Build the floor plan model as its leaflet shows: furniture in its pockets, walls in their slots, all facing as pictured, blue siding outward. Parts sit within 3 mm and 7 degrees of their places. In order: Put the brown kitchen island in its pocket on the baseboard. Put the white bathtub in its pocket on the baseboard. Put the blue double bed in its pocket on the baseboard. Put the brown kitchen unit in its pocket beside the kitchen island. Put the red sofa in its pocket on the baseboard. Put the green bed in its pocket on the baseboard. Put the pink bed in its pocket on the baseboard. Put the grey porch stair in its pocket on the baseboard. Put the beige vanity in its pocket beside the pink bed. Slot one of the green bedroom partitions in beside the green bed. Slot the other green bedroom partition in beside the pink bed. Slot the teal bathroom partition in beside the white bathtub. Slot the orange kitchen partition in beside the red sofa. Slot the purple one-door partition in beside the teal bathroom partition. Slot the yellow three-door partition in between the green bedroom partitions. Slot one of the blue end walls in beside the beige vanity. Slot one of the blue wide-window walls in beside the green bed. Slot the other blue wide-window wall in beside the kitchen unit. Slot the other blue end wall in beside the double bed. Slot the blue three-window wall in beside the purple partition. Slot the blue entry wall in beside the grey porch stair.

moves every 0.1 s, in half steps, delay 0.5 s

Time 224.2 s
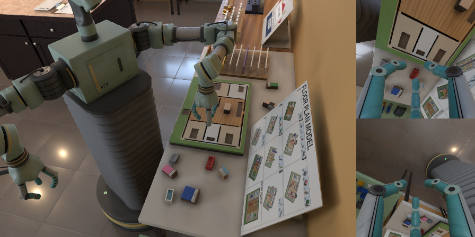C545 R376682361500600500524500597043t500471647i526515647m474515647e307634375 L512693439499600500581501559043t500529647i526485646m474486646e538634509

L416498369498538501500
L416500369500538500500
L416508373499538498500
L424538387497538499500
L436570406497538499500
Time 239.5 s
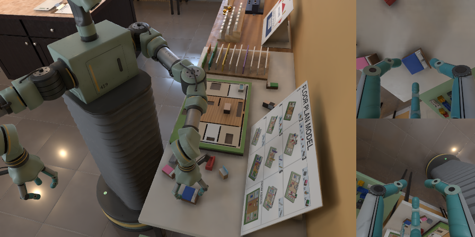C545 R375682361500600500524500597043t500471647i526515647m474515647e307634375 L493719376500600500592500462070t500543647i537479647m463478647e502647446

hold
L502510504
L502524505
L502536505
L502540505t500496500i496502500m504502500
L502534504t500495500m505503500
L499526503t500495500i496503500
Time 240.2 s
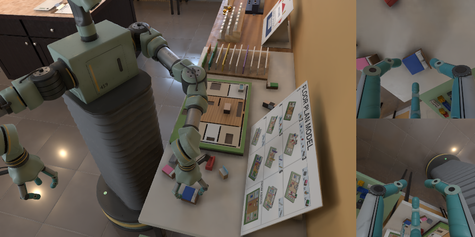C545 R375682361500600500524500597043t500471647i526515647m474515647e307634375 L493719377500600500592500462070t500543647i537479647m463478647e503646446

L499514503t500499500i499501500m502501500
Lt500496499i494503499m506503498
L500500504t500493498i490505497m510505497
Lt500492498i489506497m511506497
Lt500491498i487506497m512507497
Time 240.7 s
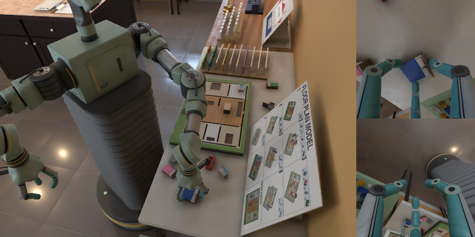C545 R376682361500600500524500597043t500471647i526515647m474515647e307634375 L494727377500600500592500462063t500539647i534480647m466480647e502651446

Li488506497
hold
Lm513505497
hold
hold
L500488504
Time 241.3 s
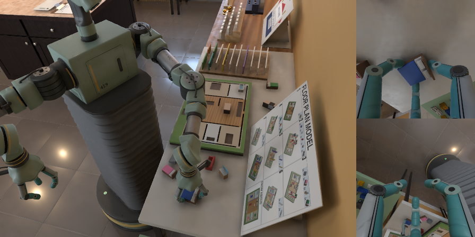C545 R375681361500600500524500597043t500471647i526515647m474515647e307634375 L494728377500600500592500462058t500536646i533482646m467482646e501652446

L501478508500498500500
L506462524500490500500
L511452550500482500500i487504497
L521456587500470500500
L529468621500464500500
L536482641500458500500
L538490650501456502500
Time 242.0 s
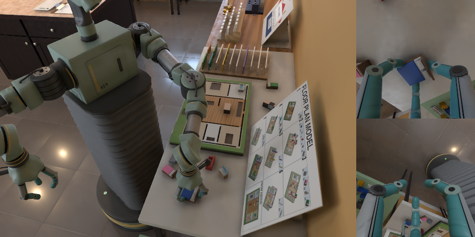C545 R375682361500600500524500597043t500471647i526515647m474515647e307634375 L494727377500600500593500462057t500535646i533483646m467482646e502652446

L538494650501456502500
L536496650501456502500
L535496649503456501500m514504497
L536496650503456501500
L538494650503456501500
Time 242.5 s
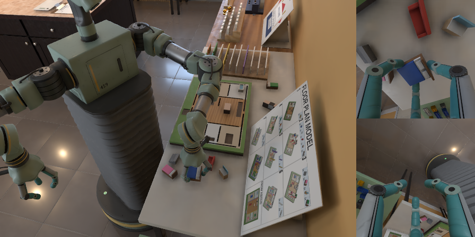C545 R376681361500600500524500597043t500471647i526515647m474515647e307634375 L499720398501600499599499485057t500535646i532482646m467482646e519647462

L538494650500456500500
L538494650500456500500
L535496649500456500500
L535496649501456502500
L535496649501456502500t500494499i486504497
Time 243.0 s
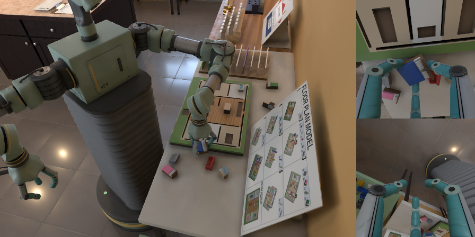C545 R375681361500600500524500597043t500471647i526515647m474515647e307634375 L507719430500600500598500518057t500535646i532482646m468481646e534648491

L538496650503456501500
L537494648502456499500
L537494648502456499500
L537494648500456500500
L537494648500456500500
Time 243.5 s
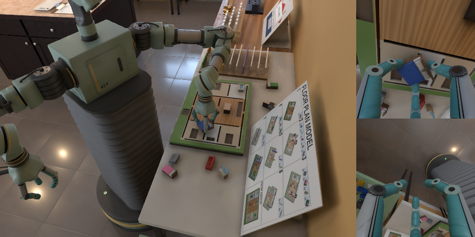C545 R376681361500600500524500597043t500471647i526515647m474515647e307634375 L515719462500600499587500549057t500535646i533482646m468481647e538648524

L537494648500456500500
L535494649502456499500
L535496649502456499500
L534496642502458499500e411464592
L532498632500460500500e418472576
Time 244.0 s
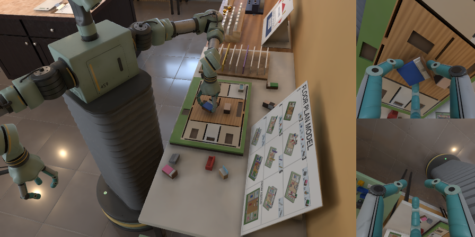C545 R376681361500600500524500597043t500471647i526515647m474515647e307634375 L523718494500600500566500575057t500534646i532481646m467481647e529644559

L525504607500468500500
L519510579500476500500
L509514544502486499500
L504512520
L500506504t500496499i486504497
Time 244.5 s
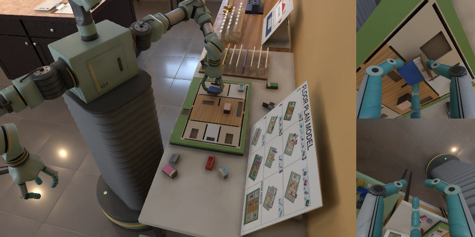C545 R376681361500600500524500597043t500471647i526515647m474515647e308634375 L531717525500600500538500592057t500534646i532481646m467481647e510635585

L498502501500500500500
hold
hold
hold
hold
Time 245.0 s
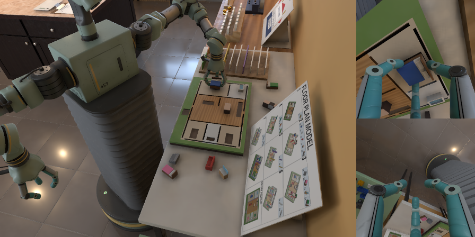C545 R376681361500600500524500597043t500471647i526515647m474515647e308634375 L534720538500600500525500597057t500534646i532481646m467481647e500632593

hold
Lm514504497
L498498496
hold
hold
Li486503496
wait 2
L497500503
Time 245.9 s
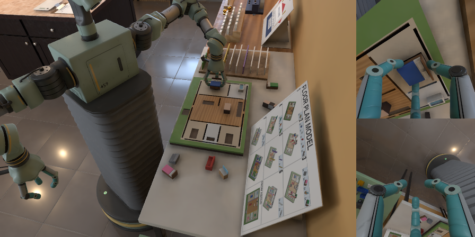C545 R376681361500600500524500597043t500471647i526515647m474515647e308634375 L534720538500600500525500597057t500535646i532481646m467481647e500632593

L498504505m514503496
L499510507
L500512504
L499512503
L500508500t500497499i490503498m511503498
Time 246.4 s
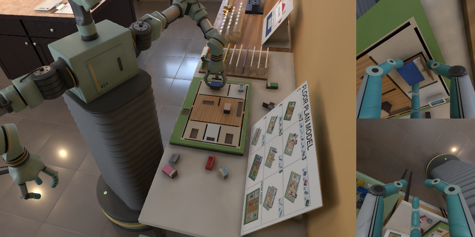C545 R376681361500600500524500597043t500471647i526515647m474515647e308634375 L534720538500600500525500597057t500534646i532481646m467481647e501632592

L498504501t500499500i496501500m504501500
Lt500501500i501500500m499500500
Lt500502500i502499500m498499500
Lt500503500i503498500m497498500
Lt500504500i503497500m497497500
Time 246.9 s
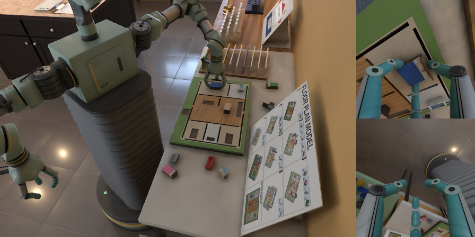C545 R376681361500600500524500597043t500471647i526515647m474515647e308634375 L534723538500600500525500597057t500534646i532481646m467480646e501633592

Lt500506500i503498500m496497500
Lt500505500m498499500
Lt500504500
hold
hold
hold
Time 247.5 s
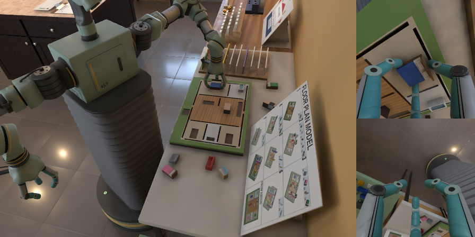C545 R376681361500600500524500597043t500471647i526515647m474515647e308634375 L534723538500600500525500597065t500538646i535479647m464479647e501633592

L498488501
L498472501
L498446501
L498424501t500496500i497502500m504502500
L498416501t500489500i490506500m510506500
L498422501t500489500i490506500m510506500
L498448501t500489500i490506500m510506500
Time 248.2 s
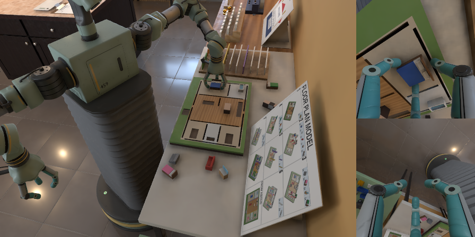C545 R376681361500600500524500597043t500471647i526515647m474515647e308634375 L534723538500600500525500597071t500543646i537478647m462478647e501633592

L498474501t500498500i497502499m503502499
Lt500495499i493504498m508505498
Lt500500501i499500500m501501500
Lt500496499i496502499m504503499
Lt500498501i500500501m500500501
